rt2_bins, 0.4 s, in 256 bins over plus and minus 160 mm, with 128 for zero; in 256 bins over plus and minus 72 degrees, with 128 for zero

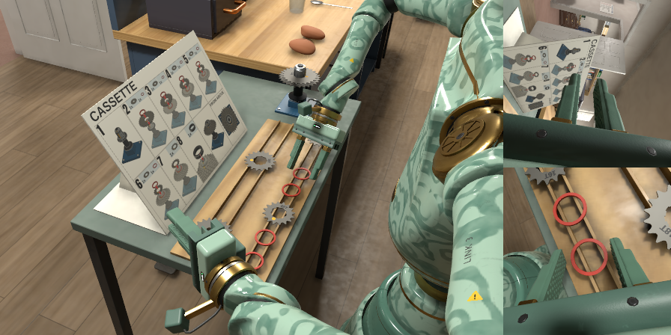R 366 -67 35, 14 60 -79, 97 -25 -2, 53. L 439 354 229, 88 -47 -1, 0 -1 100, 17. Base. Camera 152 741 734, 30 -70 -64, -92 -40 1

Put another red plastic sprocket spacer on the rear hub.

0 128 128 127 128 128 128 165 128 128 128 128 128 128 215 128 128 128
